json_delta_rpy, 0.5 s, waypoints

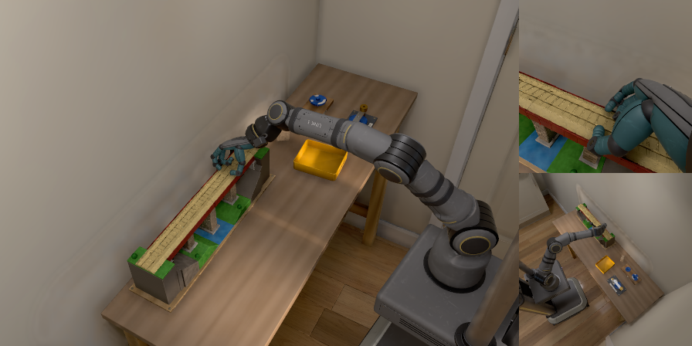R 629 205 121, -8 55 -83, 99 15 0, 15, tips 14 20 91, 14 58 92, 6 36 60. Base. Camera -55 897 1095, 45 -54 -71, -78 -62 -2

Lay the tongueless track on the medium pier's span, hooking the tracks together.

{"arm": {"position": {"x": -18.7, "y": -6.9, "z": 38.3}, "thumb": {"thumb_x": 0.1, "thumb_y": 0.4, "thumb_z": 0.1}, "index": {"index_x": -0.2, "index_y": 0.4, "index_z": 0.0}, "middle": {"middle_x": 0.0, "middle_y": 0.1, "middle_z": 1.3}}, "base": {"forward": -0.1, "left": 0.1, "turn_left": 0.0}}
